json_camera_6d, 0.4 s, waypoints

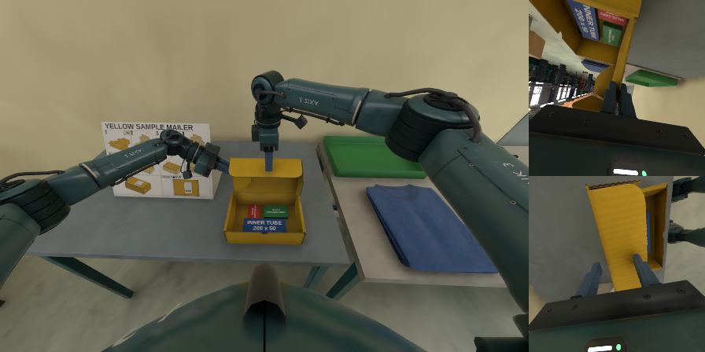R 13 -47 542, 2 74 67, 2 67 -74, 57. L -97 -16 590, 85 40 33, 2 -66 75, 6. Base. Head 0 43. Camera 573, 0 -73 -68
{"right": {"position": [0.013, -0.047, 0.542], "rotation": [1.000, -0.025, -0.001, 0.016, 0.674, -0.739], "gripper": 0.057}, "left": {"position": [-0.097, -0.016, 0.590], "rotation": [-0.518, 0.636, 0.572, 0.016, -0.662, 0.750], "gripper": 0.006}, "base": [0.000, 0.000, 0.000], "head": [0.001, 0.749]}

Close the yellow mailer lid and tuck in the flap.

{"right": {"position": [0.013, -0.045, 0.544], "rotation": [1.000, -0.020, 0.004, 0.017, 0.672, -0.740], "gripper": 0.057}, "left": {"position": [-0.086, -0.015, 0.588], "rotation": [-0.518, 0.651, 0.555, 0.017, -0.641, 0.768], "gripper": 0.046}, "base": [0.000, 0.000, 0.000], "head": [0.000, 0.749]}
